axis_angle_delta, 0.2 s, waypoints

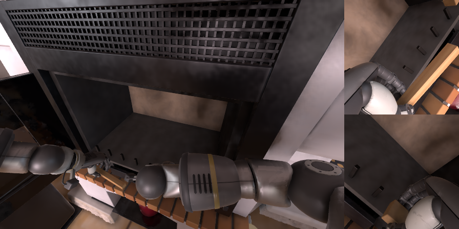R 596 149 729, 5 -1 -100, 100 0 5, 25, tips 14 20 105, 18 58 105, 4 58 105, -11 53 102, -24 54 92. L 533 381 741, 1 7 -100, -97 25 0, 12, tips 13 -27 104, 17 -52 105, 3 -51 105, -11 -49 102, -23 -48 92. Camera 342 31 1206, 77 29 -56, 35 -94 0

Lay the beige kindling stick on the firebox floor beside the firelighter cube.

right position: 4.5 0.6 -0.9; rotation: -0.05 -0.49 -0.87 4.6; gripper: 1.0; thumb: 0.1 1.9 -0.5; index: -0.1 -1.2 -0.3; middle: 0.0 -0.8 -0.3; ring: 0.0 0.0 0.0; little: 0.0 0.1 0.0
left position: 0.0 0.0 -0.1; rotation: -0.18 0.97 -0.18 0.1; gripper: 0.0; thumb: -0.1 -2.1 -0.8; index: 0.0 1.2 -0.5; middle: 0.0 0.7 -0.3; ring: 0.1 0.5 -0.2; little: 0.0 -0.1 0.0
